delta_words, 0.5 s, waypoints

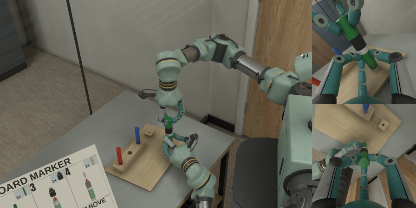R 3 846 993, -2 100 0, 51 1 86, 21, tips 0 -18 145, 16 10 145, -16 9 145. L -1 929 983, -44 3 90, 90 0 44, 17, tips 0 25 146, 7 -11 141, -6 -11 141. Base. Camera 995, -3 61 79, 100 5 0

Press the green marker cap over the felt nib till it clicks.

R up 2 tipaway 0 close 15t500519490i475486484m524485484 L right 0 tipaway 0 close 14t500485494i496506497m505507496 B500500500
